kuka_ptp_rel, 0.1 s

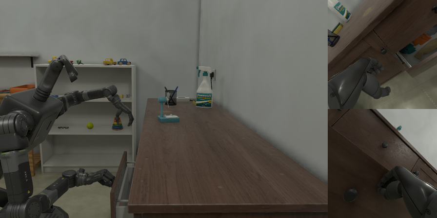R joints 38 14 -75 104 -76 -76 87, 501 21 481, 79 0 -62, 62 0 79, 0, tips 15 39 124, 21 49 124, 4 45 123, -12 51 122, -28 53 109. L joints 127 93 -85 120 82 -74 28, 504 416 702, -11 0 -99, -99 0 11, 52, tips 15 -14 124, 21 -81 125, 4 -81 125, -13 -81 122, -27 -83 109. Torso joints 16. Base. Camera 706 -1235 1108, 3 98 -18, 100 -3 1

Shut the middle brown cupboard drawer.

R: PTP_REL {A1 0.60, A2 -0.24, A3 0.45, A4 -0.61, A5 0.58, A6 0.52, A7 0.08}
R: SET_thumb({thumb_x -0.2, thumb_y -1.3, thumb_z -0.4})
R: SET_middle({middle_x 0.0, middle_y 1.0, middle_z -0.1})
